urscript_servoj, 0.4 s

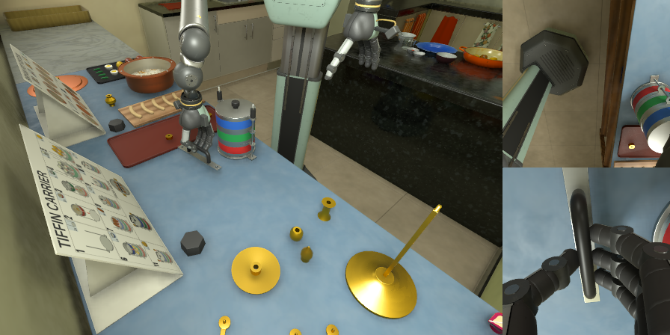R joints 89 8 -122 47 -64 20 -27, 675 -151 948, 1 -1 -100, -95 32 -1, 7, tips 0 -14 145, 23 11 147, 0 11 147, -23 12 146. L joints 136 45 -127 123 -71 24 -52, 449 245 1182, -1 0 -100, 83 -56 0, 126, tips 0 85 139, 23 -84 140, 0 -84 140, -23 -84 140. Torso joints 866. Base. Camera 1237 248 1456, -70 -26 -67, -37 93 2
servoj([1.5551, 0.1322, -2.1358, 0.8206, -1.1232, 0.3474, -0.4666]) # right
rq_move(240) # right
set_thumb([0.000, -0.014, 0.145]) # right
set_index([0.023, 0.011, 0.147]) # right
set_middle([0.000, 0.011, 0.147]) # right
set_ring([-0.023, 0.012, 0.146]) # right
servoj([2.3692, 0.7907, -2.2210, 2.1479, -1.2456, 0.4276, -0.9141]) # left
rq_move(0) # left
set_thumb([0.000, 0.085, 0.139]) # left
set_index([0.023, -0.084, 0.140]) # left
set_middle([0.000, -0.084, 0.140]) # left
set_ring([-0.023, -0.084, 0.140]) # left
set_torso([0.866])
set_base([0.000, 0.000, 0.0000])

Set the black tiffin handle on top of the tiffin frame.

servoj([1.7575, 0.2725, -2.0563, 1.1696, -1.2340, 0.3230, -0.2999]) # right
rq_move(255) # right
set_thumb([0.000, 0.002, 0.138]) # right
set_index([0.023, 0.002, 0.143]) # right
set_middle([0.000, 0.002, 0.143]) # right
set_ring([-0.023, 0.005, 0.144]) # right
servoj([2.3730, 0.7912, -2.2197, 2.1479, -1.2483, 0.4313, -0.9148]) # left
set_thumb([0.000, 0.086, 0.138]) # left
set_index([0.023, -0.085, 0.140]) # left
set_torso([0.865])
set_base([0.000, 0.000, -0.0002])
